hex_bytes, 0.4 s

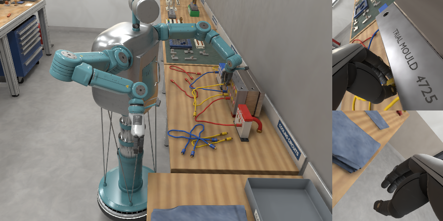R -63 749 900, 0 100 0, 2 0 -100, 27, tips 15 26 124, 21 68 125, 4 68 125. L 435 831 1666, 6 100 -2, 20 -3 -98, 10, tips 11 -36 123, 21 -61 125, 3 -61 125. Base. Camera 987, 3 54 84, 100 -6 0

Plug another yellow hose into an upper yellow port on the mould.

800800800800800800B5D800800800800800800800800800800800800800800800FFF7D192A8BE80A73286C7FB76E83C800800800
